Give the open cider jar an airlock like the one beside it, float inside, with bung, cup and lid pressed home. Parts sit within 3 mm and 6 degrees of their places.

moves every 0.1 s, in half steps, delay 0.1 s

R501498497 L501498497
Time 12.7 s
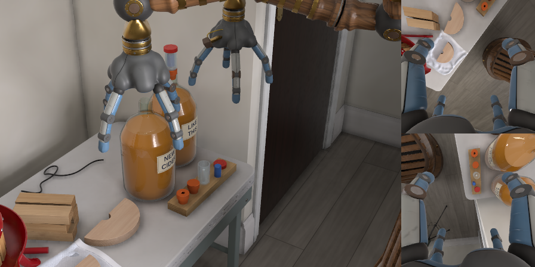C531 R522672611500600500491500600195t500390679i609500679m500609679r391500679e622618585 L468657520500600501565499576195t500610679i610500679m500390679r390500679e570564518

B501501506
B503502521
B505504538
B506505550
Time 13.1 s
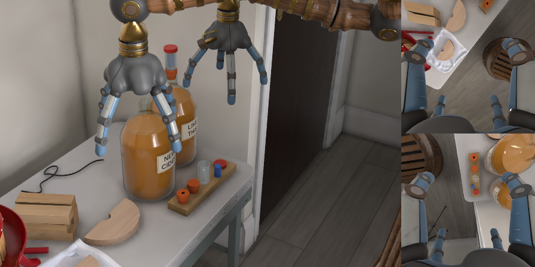C531 R515672607499600500487500599195t500390679i609500679m500609679r391500679e618618585 L466657514500600501561499579195t500610679i610500679m500390679r390500679e568564517

B506505554
B506505548
B504504533
B502501514
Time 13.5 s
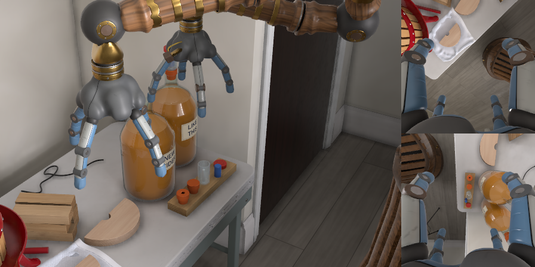C531 R492673589500600500472500596195t500390679i609500679m500609679r391500679e597618584 L457657489500600502549499587195t500610679i610500679m500390679r390500679e559564508

hold
hold
hold
hold
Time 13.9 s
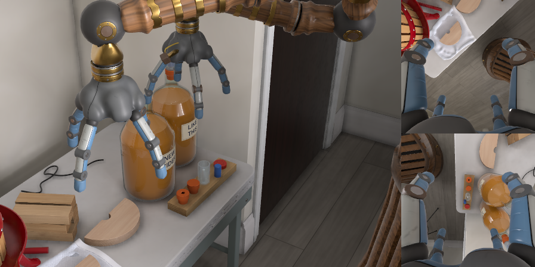C531 R492673589500600500471500596195t500390679i609500679m500609679r391500679e595618584 L458657489500600501548499588195t500610679i610500679m500390679r390500679e558564507

hold
hold
hold
R504498501
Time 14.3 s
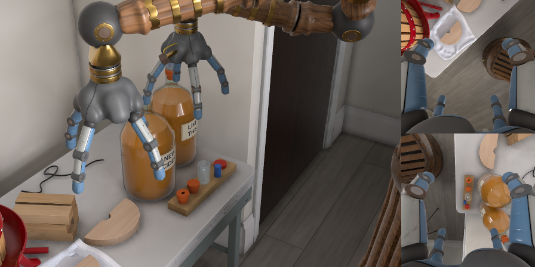C531 R491672588500600500471500596195t500390679i609500679m500609679r391500679e594618583 L457657488500600501548499588195t500610679i610500679m500390679r390500679e557564507

hold
R501500497t500503500i497500500m500498500r502500500 L501500497
R501506496503502501500t500508500i492500500m500492500r508500500 L495504491503500503500
R500516494504502505500t500512500i488500500m500488500r512500500 L485508486504500507500
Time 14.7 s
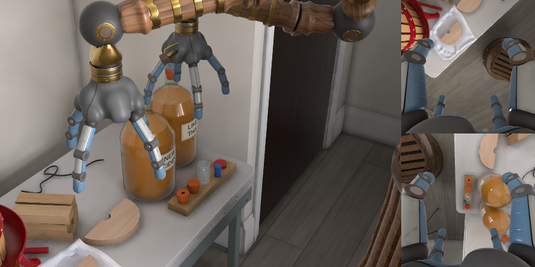C531 R491673588500600500471500596195t500392679i607500679m500608679r392500679e594618583 L457657488499600502548499588195t500610679i610500679m500390679r390500679e557564507

R501532489508504510500t500510500i489500500m500489500r511500500 L470516479508500512500
R501550485511508513500t500507500i489500500m500489500r511500500 L458522474511502515500
R500568481513512519500t500505500i489500500m500489500r511500500e542504475 L451524472515502518500
R499582479516512522500t500505500i489500500m500489500r511500500e547500478 L448522477515502518500
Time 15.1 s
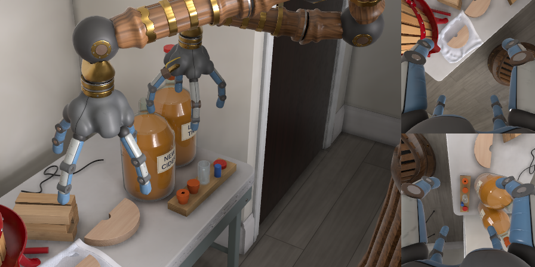C531 R490682586492599507476491597168t500405679i593500679m500593679r407500679e599620579 L449661484491599508549497587195t500610679i610500679m500390679r390500679e554567505

R504590480517514524500t500506500i489500500m500489500r511500500e549500475 L461516484511502515500
R507594478515514526500t500507500i489500500m500489500r511500500e545500472 L476508491508500510500
R514594480510514524500t500508500i489500500m500489500r511500500e544500473 L490502497
R523592482503514522500t500509500i489500500m500489500r511500500e538500475
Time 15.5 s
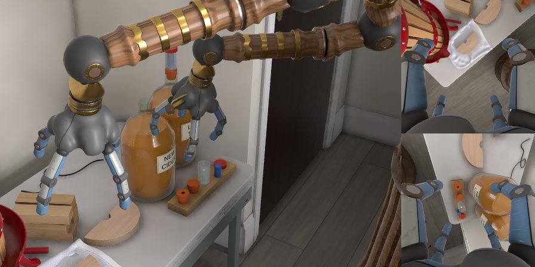C531 R490702582476595520489477597146t500413679i579500679m500579679r421500679e609620574 L440664482482597516550495587195t500610679i610500679m500390679r390500679e550570502

R527592487499512517500t500509500i489500500m500489500r511500500e526502476
R524592490498510511500t500509500i488500500m500488500r512500500e509506478
R513590496496504506500t500509500i488500500m500488500r512500500e490512482
R504582501496500499500t500509500i488500500m500488500r512500500e473514488
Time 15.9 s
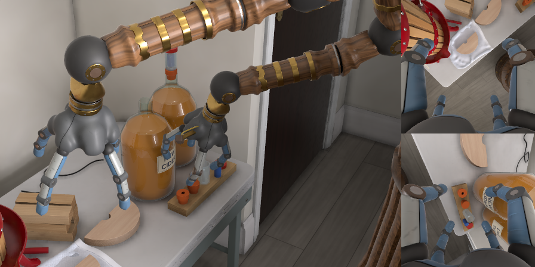C531 R494723579468592522500477597121t500425679i565500679m500565679r435500679e615620568 L441664482482597516550495587195t500610679i610500679m500390679r390500679e550571502

R497564505497498497500t500511500i487500500m500487500r513500500e466512494
R494548506497496497500t500512500i487500500m500487500r513500500
R496532506497496497500t500512500i487500500m500487500r513500500
R496518501t500513500i487500500m500487500r513500500
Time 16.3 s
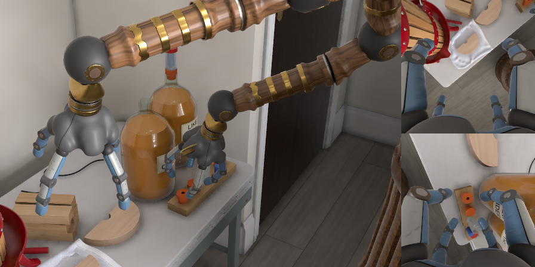C531 R493737581470593519498479598092t500439679i550500679m500550679r450500679e608623566 L440665482482597516549495587195t500610679i610500679m500390679r390500679e550571501

R501506502t500513500i493500500m500488500r512500500
Rt500513499i494500499m500494499r506500499
Rt500513499i495500499m500496499r504500499
Rt500504499i492500498m500492498r508500498
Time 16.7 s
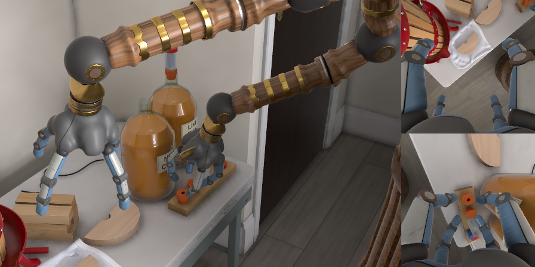C531 R493739581470594518497480598063t500455679i540500679m500538679r462500679e607624566 L441664482482597516550495587195t500610679i610500679m500390679r390500679e550571502

Rt500513494i476500490m500477490r523500490
Rt500503500i500500501m500501500r499500500
R501496497t500507498i492500497m500493497r507500497
Rt500515494i483500491m500484491r516500491 L503496497
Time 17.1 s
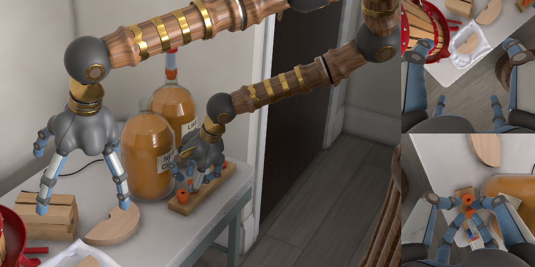C531 R493739581470594518497480598043t500465676i528500676m500528675r472500675e607624566 L440665482482597516549495587195t500610679i610500679m500390679r390500679e550571501

Rt500498502i508500502m500508503r492500503
Ri515500506
hold
hold
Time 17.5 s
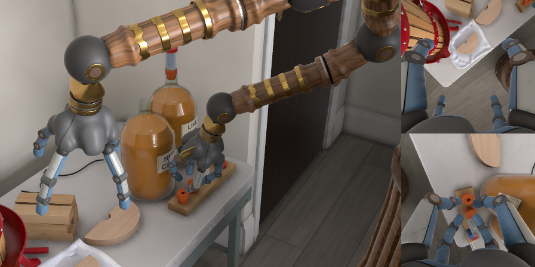C531 R493739581470594518497480598048t500465678i533500677m500532677r468500677e607624566 L441664482482597516549495587195t500610679i610500679m500390679r390500679e550571502

hold
hold
hold
R499500498499498498500
R498502501498498494500
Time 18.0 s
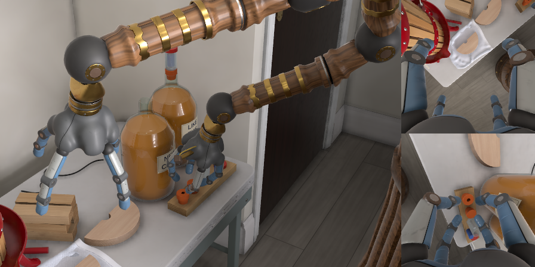C531 R493739581470594518497480598054t500463679i537500679m500536678r464500678e607624566 L441664482482597516549495587195t500610679i610500679m500390679r390500679e550571502

R493508504496500489500
R487514506493502485500
R484520508491500480500
R482524510490500476500e421520480
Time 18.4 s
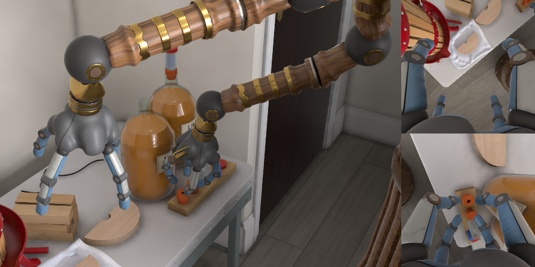C531 R491742582479597514495485599054t500463679i537500679m500536678r464500679e601626565 L441664482482597516549495587195t500610679i610500679m500390679r390500679e550571502

R485526507489500479500
R487524506489500480500
R493524504491500486500
R497526499493500492500
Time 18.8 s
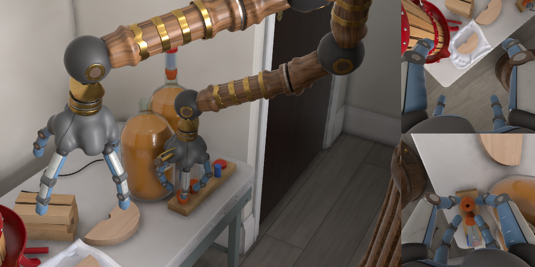C531 R488748584495600505493495600054t500463679i537500679m500536678r464500679e584630560 L440664482482597516549495587195t500610679i610500679m500390679r390500679e550571502

R500522500496502495500
R502514499
R502506499
hold
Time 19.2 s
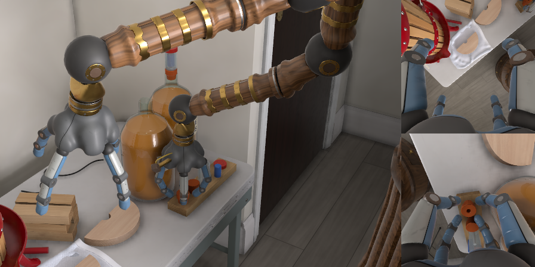C531 R488753584499600502494498600054t500463679i537500679m500536679r464500679e577630558 L441664482482597516549495587195t500610679i610500679m500390679r390500679e550571502

hold
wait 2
R503498501
Rt500503500i497500500m500498500r502500500
Rt500505500i495500500m500496500r504500500
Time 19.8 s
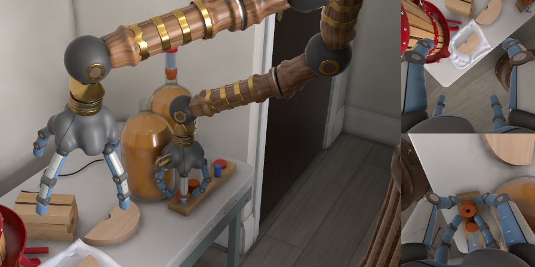C531 R488753584498600502494498600054t500463679i537500679m500536679r464500679e576630558 L441664482482597516549495587195t500610679i610500679m500390679r390500679e550571502

R502496499i495500500r504500500
Rt500505500i495500500m500496500r504500500
Rt500505500i495500500m500496500r504500500
Rt500505500i495500500m500496500r504500500
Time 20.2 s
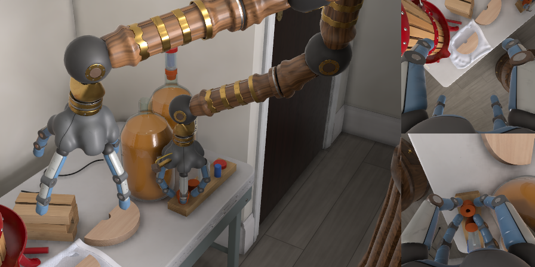C531 R488753585498600502494498600043t500469679i531500679m500532679r468500679e576630558 L441664482482597516549495587195t500610679i610500679m500390679r390500679e550571502

Rt500505500i494500500m500496500r505500500
Rt500505500i494500500m500496500r505500500
Rt500501500i497500500m500495500r505500500
Rt500505497i491500495m500492496r508500496
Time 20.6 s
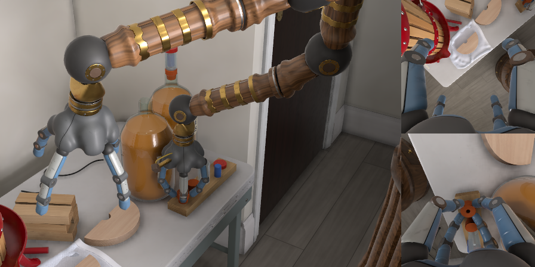C531 R488753585498600502494498600035t500474679i526500680m500529679r472500679e576630558 L441664482482597516549495587195t500610679i610500679m500390679r390500679e550571502

Rt500516491i475500486m500477487r523500487
Rt500527484i462500474m500464476r536500476
Rt500522487i468500479m500470481r531500481
Rt500519489i471500482m500473484r527500484
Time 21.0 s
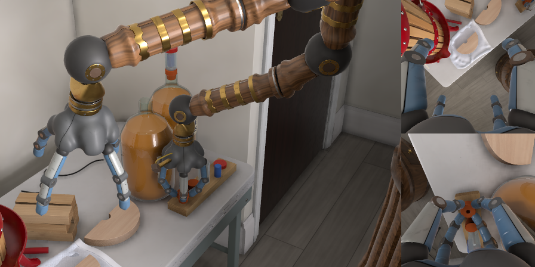C531 R488753585498600502494498600030t500476678i524500678m500526677r475500678e576630559 L441664482482597516550495587195t500610679i610500679m500390679r390500679e550571502

Ri472500483
Rm500474485r526499484
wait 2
R504488499
R504474499503498501500
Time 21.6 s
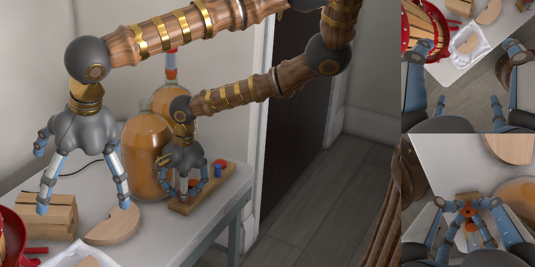C531 R488753585498600502494498600029t500477678i523500678m500525677r475500677e576630559 L441664482482597516549495587195t500610679i610500679m500390679r390500679e550571502

R506458500504496505500e533492523
R508444499505494509500e551484546
R517434501508492512500t500520489i471501482m500472484r528499483e567478555
R520428497511490513500t500522486i467501478m500468480r532499479e574476551
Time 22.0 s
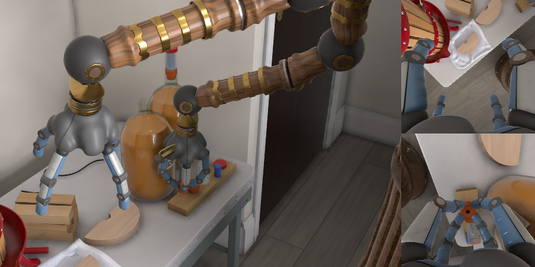C531 R489743585493600506490494599029t500477678i523500678m500525677r475500677e585628563 L441664482482597516550495587195t500610679i610500679m500390679r390500679e550570502

R522418497514488516500t500525484i464501475m500465477r535498476e581470546
R524408496515484520500t500526483i462500473m500463475r537498474e587464545
R523400501517482520500e583458546
R519398506518480517500r536498475e570456546
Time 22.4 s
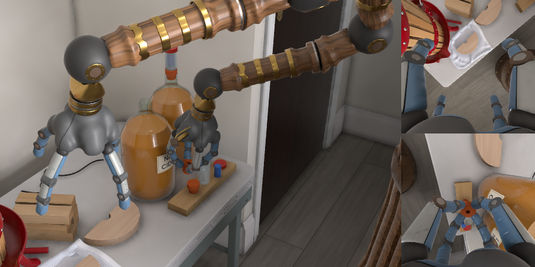C531 R493724585479596516482480596028t500477677i523500678m500525677r476500677e604622573 L441664482482597516550495587195t500610679i610500679m500390679r390500679e550571502

R508398516516476511500e548458547
R493400530514474504500e521456561
R483402537512474498500e493452578
R475402538511474494500e476454580
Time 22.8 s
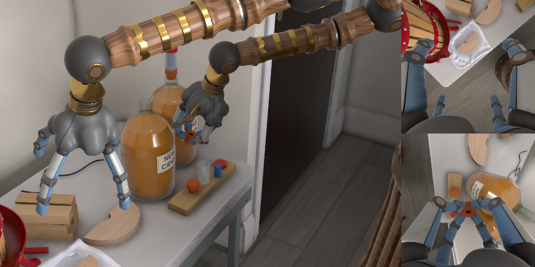C531 R494702590469593522467468589028t500477677i523500678m500525677r476500677e615612584 L441664482482597516550495587195t500610679i610500679m500390679r390500679e550571502

R464408537505478490500e458462569
R452414539499480485500e433468565
R440424541494482481500e412470564
R432436542489486479500e395476557
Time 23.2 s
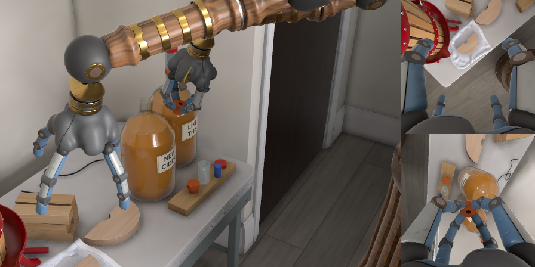C531 R485683598475595519450470581028t500477677i523500678m500525677r476500677e607603600 L441664482482597516550495587195t500610679i610500679m500390679r390500679e550571502

R426448544486488477500e387482540
R426458542484488478500
R432470538485490482500t500521487i468501479m500470481r531497480
R445486531489494487500t500517490i473502484m500475485r526497485
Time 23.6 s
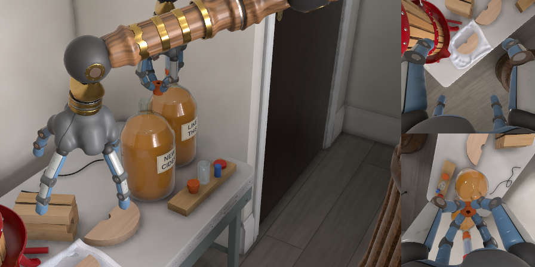C531 R469673608490599506438490578028t500477677i523500678m500525677r476500677e583598610 L440664482482597516549495587195t500610679i610500679m500390679r390500679e550571502

R462498524493496492500 L503498497
R478506516498498494500t500518490m500474485
R492508509r527498484
R499504503i473501484
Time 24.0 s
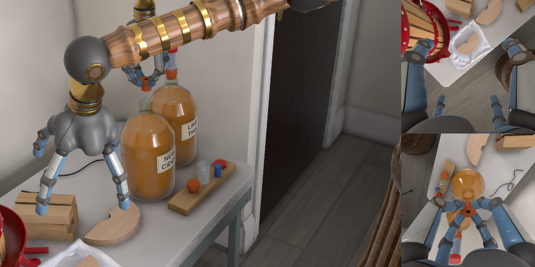C531 R461674612498600501436498577029t500476677i523500678m500525677r475500677e568593614 L440664482482597516549495587195t500610679i610500679m500390679r390500679e550571502

R502500499r526498484
hold
hold
hold
hold
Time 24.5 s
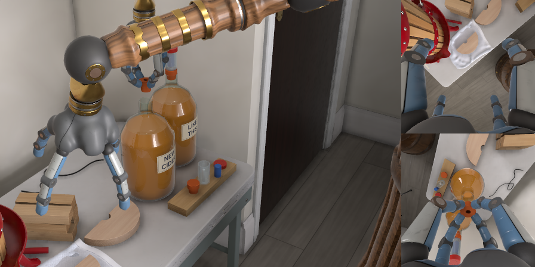C531 R461674613497600501436497577029t500476678i523500678m500525677r475500677e567593614 L441664482482597516549495587195t500610679i610500679m500390679r390500679e550571502

hold
R503504495498500501500
R501510489
R501518485
R501524485
